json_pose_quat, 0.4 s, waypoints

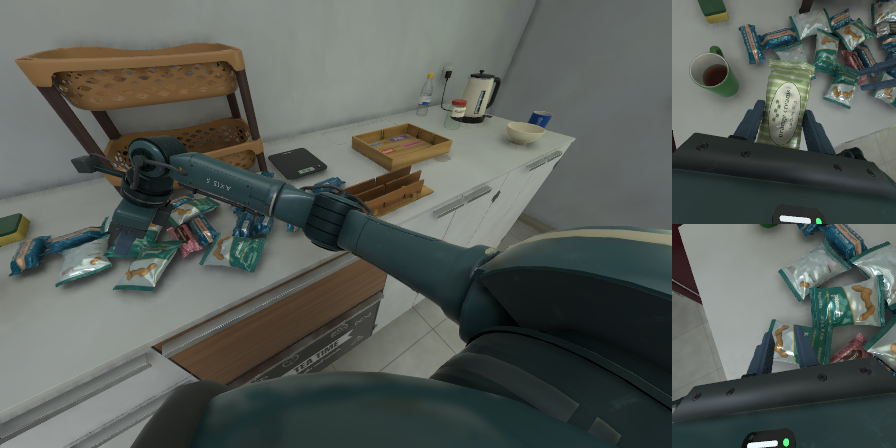R 572 164 1025, 14 63 -77, 97 -23 -1, 29. L 529 398 1121, 54 -25 -81, -42 -91 0, 52. Base. Head -30 42. Camera 102 -41 1347, 64 -37 -67, -50 -87 0
{"right": {"position": [0.572, 0.164, 1.025], "rotation": [0.215, -0.737, -0.583, -0.266], "gripper": 0.029}, "left": {"position": [0.529, 0.398, 1.121], "rotation": [0.066, 0.929, -0.203, 0.304], "gripper": 0.052}, "base": [0.000, 0.000, 0.000], "head": [-0.524, 0.733]}

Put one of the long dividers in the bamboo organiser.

{"right": {"position": [0.572, 0.163, 1.025]}, "left": {"position": [0.528, 0.398, 1.122], "gripper": 0.051}, "base": [-0.001, -0.035, 0.014]}
